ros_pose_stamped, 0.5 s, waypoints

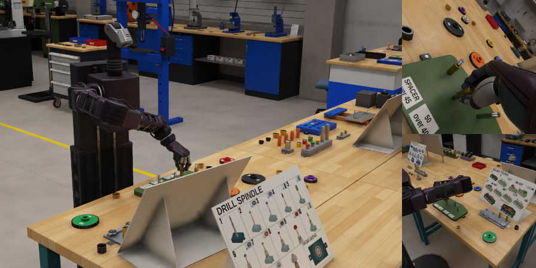R 359 132 933, 0 0 -100, 78 62 0, 9, tips 13 28 105, 20 49 105, 5 50 105, -9 36 47, -18 35 43. Base. Camera 2008 -934 1671, -78 55 -29, 57 82 2
pose: {position: {x: 0.3592, y: 0.1319, z: 0.9327}, orientation: {x: 0.433, y: 0.901, z: 0.000, w: 0.001}}
gripper: {position: 0.0089}
thumb: {thumb_x: 0.0130, thumb_y: 0.0285, thumb_z: 0.1045}
index: {index_x: 0.0199, index_y: 0.0494, index_z: 0.1053}
middle: {middle_x: 0.0053, middle_y: 0.0505, middle_z: 0.1048}
ring: {ring_x: -0.0089, ring_y: 0.0359, ring_z: 0.0470}
little: {little_x: -0.0183, little_y: 0.0348, little_z: 0.0431}
base: {forward: 0.0000, left: 0.0000, turn_left: 0.000}

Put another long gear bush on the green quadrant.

pose: {position: {x: 0.3592, y: 0.1318, z: 0.9195}, orientation: {x: 0.434, y: 0.901, z: 0.001, w: 0.002}}
gripper: {position: 0.0000}
thumb: {thumb_x: 0.0137, thumb_y: 0.0403, thumb_z: 0.1004}
index: {index_x: 0.0192, index_y: 0.0434, index_z: 0.1033}
middle: {middle_x: 0.0051, middle_y: 0.0454, middle_z: 0.1027}
ring: {ring_x: -0.0091, ring_y: 0.0361, ring_z: 0.0467}
little: {little_x: -0.0178, little_y: 0.0341, little_z: 0.0432}
base: {forward: -0.0002, left: -0.0002, turn_left: 0.000}
